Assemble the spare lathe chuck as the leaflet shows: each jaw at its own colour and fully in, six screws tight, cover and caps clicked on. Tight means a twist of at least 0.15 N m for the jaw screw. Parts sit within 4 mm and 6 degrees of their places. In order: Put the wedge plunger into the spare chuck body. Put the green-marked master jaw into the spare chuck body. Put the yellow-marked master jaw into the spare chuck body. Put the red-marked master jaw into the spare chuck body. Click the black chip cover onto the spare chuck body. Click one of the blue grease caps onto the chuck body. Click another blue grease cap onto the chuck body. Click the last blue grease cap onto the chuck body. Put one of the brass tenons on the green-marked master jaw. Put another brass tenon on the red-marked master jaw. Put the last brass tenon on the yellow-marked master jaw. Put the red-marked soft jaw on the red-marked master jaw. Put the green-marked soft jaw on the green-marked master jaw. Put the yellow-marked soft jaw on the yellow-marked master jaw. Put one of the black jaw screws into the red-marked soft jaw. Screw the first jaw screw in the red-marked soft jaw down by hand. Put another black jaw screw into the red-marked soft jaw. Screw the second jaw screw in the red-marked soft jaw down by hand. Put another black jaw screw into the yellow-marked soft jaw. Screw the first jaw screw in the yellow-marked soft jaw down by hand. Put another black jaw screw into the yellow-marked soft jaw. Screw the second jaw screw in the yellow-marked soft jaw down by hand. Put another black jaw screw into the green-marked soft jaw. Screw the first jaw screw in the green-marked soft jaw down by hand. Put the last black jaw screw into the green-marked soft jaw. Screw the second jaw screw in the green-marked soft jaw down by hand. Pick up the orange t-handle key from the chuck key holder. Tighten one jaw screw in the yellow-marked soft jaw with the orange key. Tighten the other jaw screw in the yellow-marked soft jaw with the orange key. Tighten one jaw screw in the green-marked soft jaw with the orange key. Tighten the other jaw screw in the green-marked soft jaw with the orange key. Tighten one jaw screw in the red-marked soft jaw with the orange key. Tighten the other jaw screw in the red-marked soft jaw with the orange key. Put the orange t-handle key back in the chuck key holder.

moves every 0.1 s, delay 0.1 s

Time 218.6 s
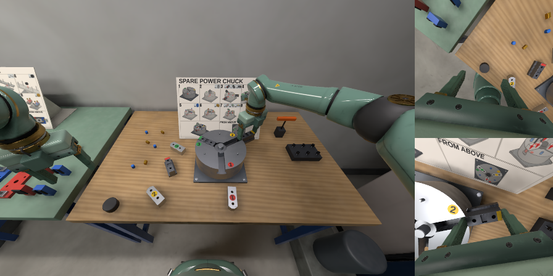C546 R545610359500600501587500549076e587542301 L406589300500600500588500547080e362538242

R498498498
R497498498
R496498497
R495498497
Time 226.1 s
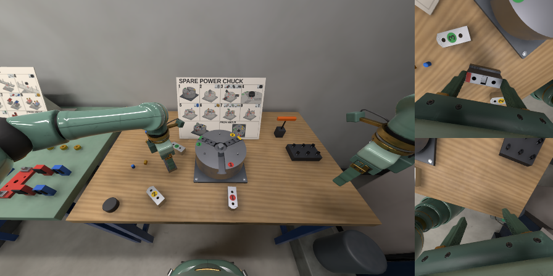C546 R597588297500600500587500550080e638538237 L462614330501600500554499416076e398549296

L524469486500468500500e514470509
L525480485500466500500e516477509
L525486485499465500500e518480509
L525490484499465500500
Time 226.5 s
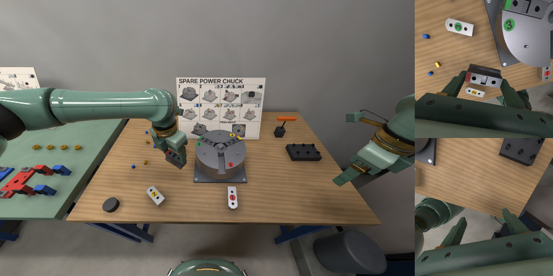C546 R597588297500600500587500550080e638537237 L472603324501600500587499451076e403537299

L524493485500465500500
L524495484500465500500
L525495485500465500500
L525495485500465501500
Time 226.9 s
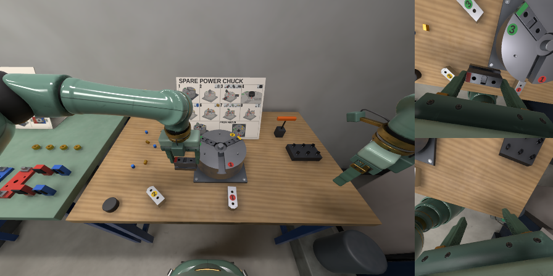C546 R597588297500600500587500550080e638538237 L482601318501600500600499502076e412530302

L524495485499465500500
L524496485500466500500
L524496485500465500500
L524495485500465500500
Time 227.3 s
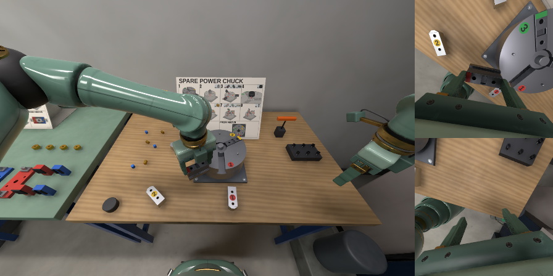C546 R597588297500600500587500550080e638538237 L493600312500600501585499552076e423524305

L523495485500466500500
L524496484500465500500
L524497485500465500500
L524499485500466500500e533485495
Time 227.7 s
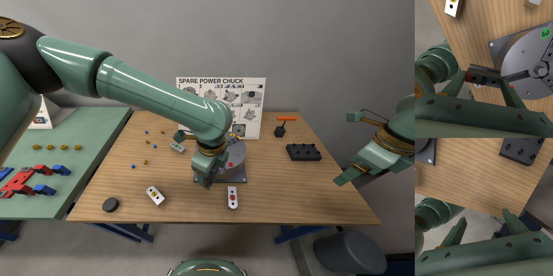C546 R597588297500600500587500550080e638538237 L502599306500600501553499585076e435517304

L523505486499467500500e533487494
L517518489500474500500e528501498
L511528494500483500500e521513502
L505523503500492500500e513514503
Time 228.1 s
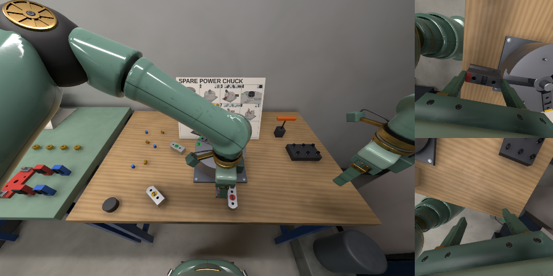C546 R597588297500600500587500550080e637537238 L512605300500600501506499600076e448513303

L501511510e503511502
L499502508e497505502
Le499500500
L499498500
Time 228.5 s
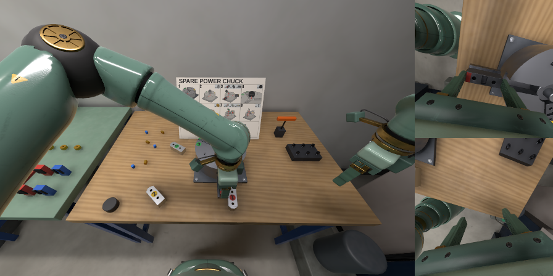C546 R597588297500600500587500550080e638538237 L513611303500600501502499600076e452518304

hold
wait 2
L500498500
L500497502
L501497504501500500500
